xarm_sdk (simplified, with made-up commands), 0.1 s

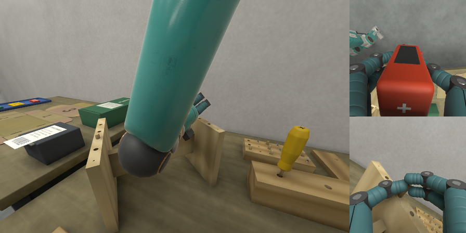R 561 -55 956, 91 -42 0, -32 -68 66, 0, tips 0 -9 129, 12 4 129, -12 7 131. L 167 527 1134, -2 1 -100, 54 84 -1, 35, tips 0 25 144, 12 -27 146, -12 -27 146. Base. Head 0 22. Camera 201 0 1068, 93 0 -38, 0 -100 0
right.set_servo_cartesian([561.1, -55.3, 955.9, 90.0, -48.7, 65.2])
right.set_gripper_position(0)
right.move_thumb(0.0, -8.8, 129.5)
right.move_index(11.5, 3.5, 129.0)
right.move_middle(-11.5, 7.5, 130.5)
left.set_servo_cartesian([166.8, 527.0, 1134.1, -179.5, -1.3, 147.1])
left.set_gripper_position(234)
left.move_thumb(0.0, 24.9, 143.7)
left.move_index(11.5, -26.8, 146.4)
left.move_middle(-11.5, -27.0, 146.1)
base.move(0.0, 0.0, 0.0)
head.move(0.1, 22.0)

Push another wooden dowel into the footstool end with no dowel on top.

right.set_servo_cartesian([560.1, -55.2, 954.9, 89.3, -49.0, 66.2])
right.move_thumb(0.0, -7.1, 128.8)
right.move_index(11.5, 4.1, 128.8)
right.move_middle(-11.5, 3.1, 127.9)
left.set_servo_cartesian([166.8, 526.8, 1134.9, -179.5, -1.3, 147.1])
left.set_gripper_position(134)
left.move_thumb(0.0, -19.1, 116.7)
left.move_index(11.5, 11.7, 128.9)
left.move_middle(-11.5, 12.0, 128.0)
